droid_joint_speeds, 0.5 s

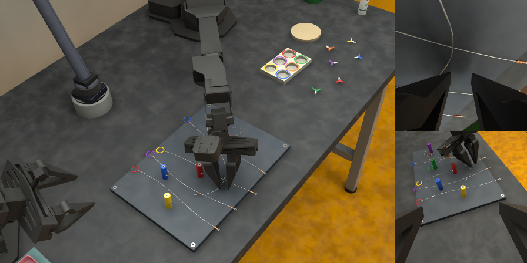R joints -4 -30 138 58 66 89, 306 -329 193, 30 76 -58, 91 -40 -6, 66. L joints 55 58 36 0 59 -20, 448 -84 19, 26 -37 -89, 94 29 15, 18. Camera 759 -598 819, -40 56 -72, 85 52 -7

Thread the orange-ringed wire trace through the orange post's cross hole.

[0.00, 0.00, 0.00, 0.00, 0.00, 0.00, 0.00, 0.00, -0.07, 0.03, 0.01, 0.10, -0.05, 0.73]
